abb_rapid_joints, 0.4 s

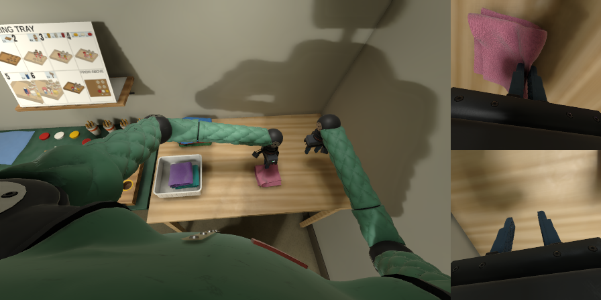R joints 18 29 -24 100 30 -104 5, 716 -309 913, 2 -7 -100, -34 94 -7, 39. L joints 53 18 -90 90 62 -78 7, 624 -99 834, -14 -6 -99, 90 40 -15, 8. Torso joints 932. Base. Camera 134 13 1678, 53 13 -84, 23 -97 0
T_ROB_R: MoveAbsJ [18.0,28.9,-23.5,100.2,29.6,-104.3,5.2], vmax, fine, tool0;
T_ROB_R: g_MoveTo 39.4;
T_ROB_L: MoveAbsJ [52.5,18.2,-89.6,89.7,62.2,-77.7,7.1], vmax, fine, tool0;
T_ROB_L: g_MoveTo 8.0;
Set_torso [932.0];
Set_base [0.0,0.0,0.0];

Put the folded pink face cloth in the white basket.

T_ROB_R: MoveAbsJ [18.0,28.9,-23.5,100.1,29.6,-104.2,5.2], vmax, fine, tool0;
T_ROB_L: MoveAbsJ [56.0,20.2,-90.6,99.0,60.0,-82.2,12.7], vmax, fine, tool0;
T_ROB_L: g_MoveTo 4.7;
Set_torso [932.8];
